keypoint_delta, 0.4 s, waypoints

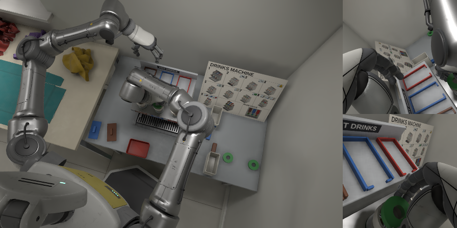R -68 1015 419, 0 100 0, 97 0 24, 51, tips 13 15 134, 26 81 136, 7 83 135, -11 46 60. L -106 811 547, 0 100 0, -97 0 23, 73, tips 11 -6 134, 26 -96 136, 7 -96 135, -11 -44 71. Base. Camera 1271, 0 94 33, 100 0 0

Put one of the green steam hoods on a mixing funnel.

R500513501513501503485501496t499516498i499492499m500493498r500499501 L500500500t500500500i500499500m500499500r500500500 B500500500
